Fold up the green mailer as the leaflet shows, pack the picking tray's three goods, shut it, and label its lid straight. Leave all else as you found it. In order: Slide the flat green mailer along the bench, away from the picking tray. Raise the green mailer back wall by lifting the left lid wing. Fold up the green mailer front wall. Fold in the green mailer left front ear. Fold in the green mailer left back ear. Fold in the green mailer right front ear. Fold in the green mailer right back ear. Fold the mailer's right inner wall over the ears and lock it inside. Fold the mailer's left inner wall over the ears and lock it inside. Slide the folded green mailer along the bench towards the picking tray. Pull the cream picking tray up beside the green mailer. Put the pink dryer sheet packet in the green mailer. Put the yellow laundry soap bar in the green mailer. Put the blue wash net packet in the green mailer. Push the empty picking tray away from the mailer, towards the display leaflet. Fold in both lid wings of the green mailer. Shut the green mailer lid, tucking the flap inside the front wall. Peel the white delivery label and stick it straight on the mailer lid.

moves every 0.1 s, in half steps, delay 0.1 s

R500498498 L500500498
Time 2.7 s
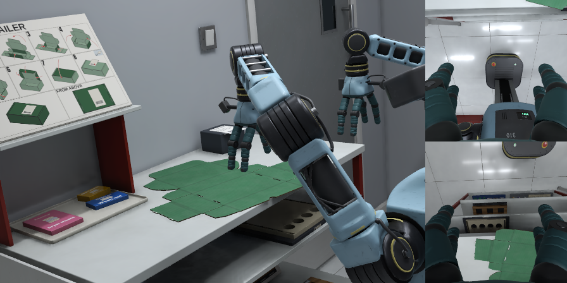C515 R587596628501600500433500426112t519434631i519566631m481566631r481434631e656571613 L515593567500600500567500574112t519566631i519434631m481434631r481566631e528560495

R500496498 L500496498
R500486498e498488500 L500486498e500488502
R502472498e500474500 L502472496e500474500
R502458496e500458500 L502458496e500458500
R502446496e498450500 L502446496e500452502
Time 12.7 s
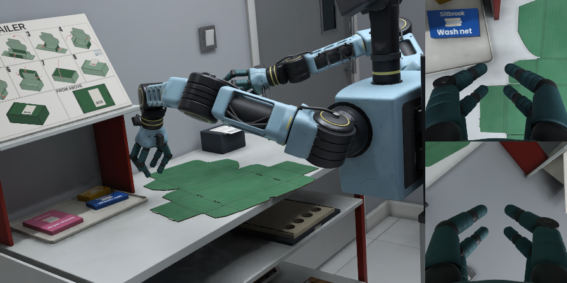C515 R502577688403521513475423441023t519480631i519519631m481519631r481480631e631549684 L444614637481595524579500561023t519519631i519480631m481480631r481519631e490554556

R536592386415438474500e513546517
R550596387438436455500e503544516
R555598405475436441500e489538515
R553592441513440437500e471528512
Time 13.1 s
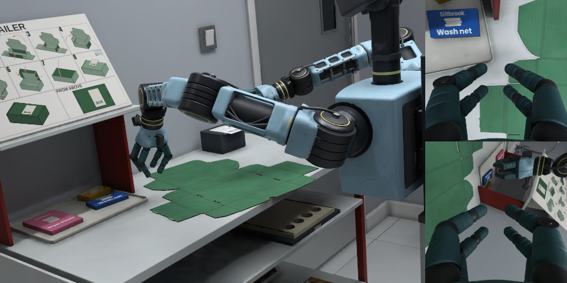C515 R508591669410534471476409467023t519480631i519519631m481519631r481480631e633554686 L444614637481595524579500561023t519519631i519480631m481480631r481519631e490554556

R549584483537450438500e460524510
R545578526551466439500e458522508
R543568562557484441500e458520506
R543556588557498445500e460518504
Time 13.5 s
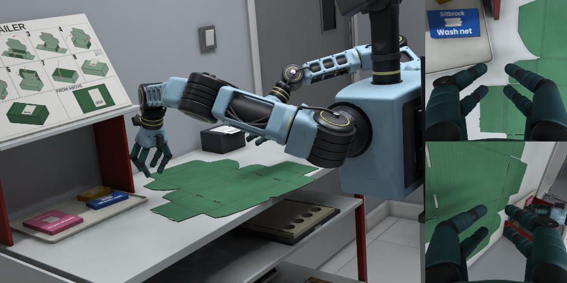C515 R518609669442573464457435438023t519480631i519519631m481519631r481480631e627560688 L444614637481595524579500561023t519519631i519480631m481480631r481519631e490554556

R539542604557512449500e464520504
R538526610554520455500e466520504
R536512608550528461500e470520504
R533502600544530468500e474514501
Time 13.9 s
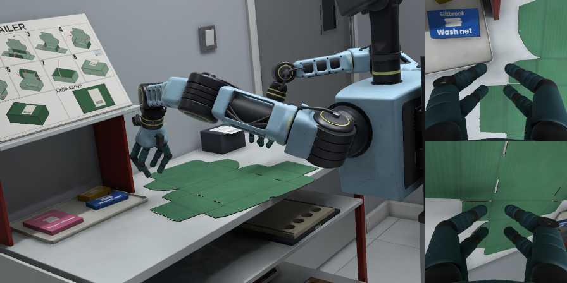C515 R525615688464593495437472427023t519480631i519519631m481519631r481480631e622563689 L444614637481595524579500561023t519519631i519480631m481480631r481519631e490554556

R530494587539530474500e476510499
R528490571533528480500e478508499
R523488555527522485500e486512501
R518490537520516491500
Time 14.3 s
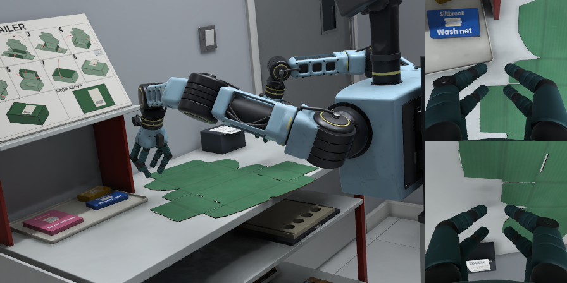C515 R530615701477596516425493434023t519480631i519519631m481519631r481480631e620565689 L444614637481595524579500561023t519519631i519480631m481480631r481519631e490554556

R511494521512510495500
R505496510506506498500
R502498502
hold
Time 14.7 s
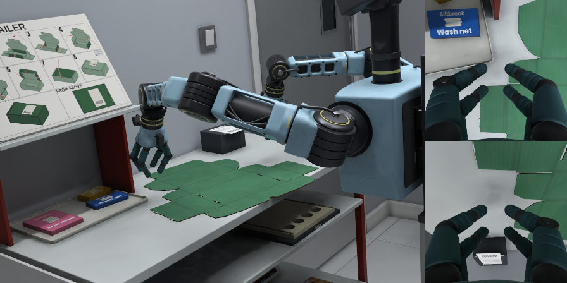C515 R531614705481595524421500439023t519480631i519519631m481519631r481480631e619566689 L444614637481595524579500561023t519519631i519480631m481480631r481519631e490554556

hold
R502528496 L502530494
R502558494 L502560492e488534499
R500582494 L501584490
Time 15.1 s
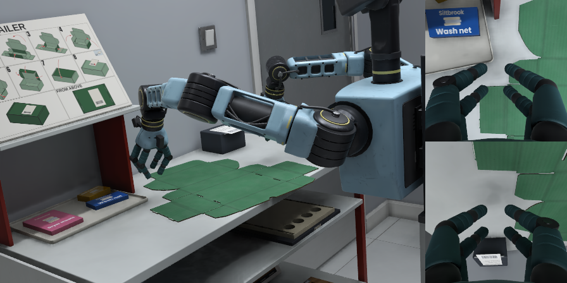C515 R532618705481595525421500439023t519480631i519519631m481519631r481480631e619567690 L444618637481595524579500561023t519519631i519480631m481480631r481519631e489556556

R500584494 L502584492
R500570494 L502570492
R502554494 L502554494
R502538496 L502536496
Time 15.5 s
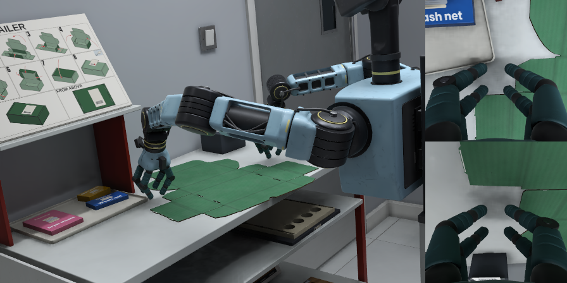C515 R531631704481595524421500439023t519480631i519519631m481519631r481480631e618572690 L444631636481595524579500561023t519519631i519480631m481480631r481519631e487562555

R502528498 L502528498
R502516498 L502516498
L502508498
hold
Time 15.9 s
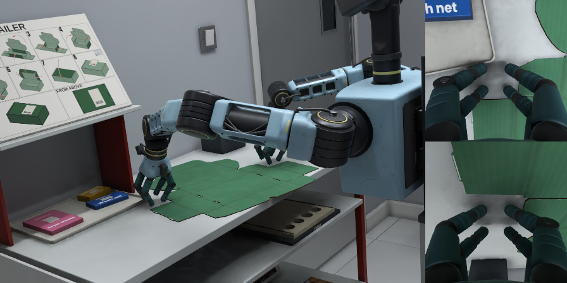C515 R531634704481595525421500439022t518481631i519519631m481519631r481480631e618573690 L444634636481595524579500561023t519519631i519480631m481481631r481519631e487563556

hold
R506504494i500501501 L511502485r500501501
R511500485500498500500 L525498471500496500500e490490460
R517500473500490500500 L541496446500490500500e485482433
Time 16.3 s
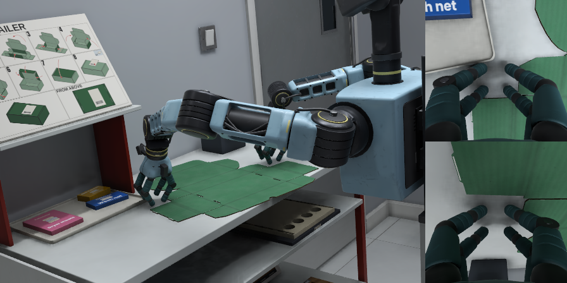C515 R532634704481595524421500439022t518481631i519519631m481519631r481480631e618573690 L444634635481595524579500561023t519519631i519480631m481481631r481519631e487563555

R520498465500480500500 L556496427500484500500m500499501r500502501e484484415
R522498461500474500500i500502501 L566498415500480500500e487482409
R522498461500472500500 L568498412500478498500e489496408
R522498467500480500500 L564498421500482498500e494500420
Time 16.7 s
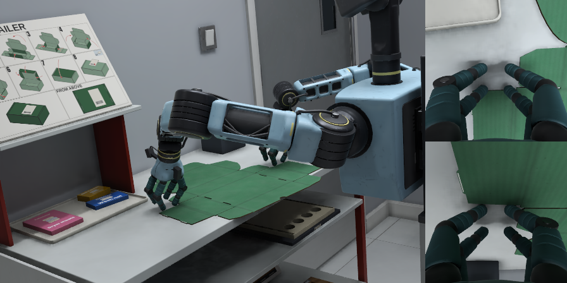C515 R535634698478595522428500430023t519480631i519519631m481519631r481480631e623573690 L454634623478595523573500569023t519519631i519480631m481480631r481520631e484559541

R523500473i500502500 L557498433500486498500
R523500477 L549500445498492500500r500500499
R523500479i500501500 L542500458
R517500485 L529500475
